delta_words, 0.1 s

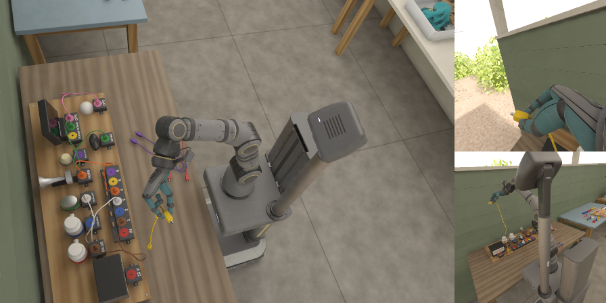R 5 944 318, 45 61 -64, -82 0 -58, 3, tips 13 28 104, 13 50 105, 5 38 53. Base. Camera 1556, 15 87 47, 98 -17 0

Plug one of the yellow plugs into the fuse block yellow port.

R right 0 close 3t502516494i503486495m500500500 B500500500
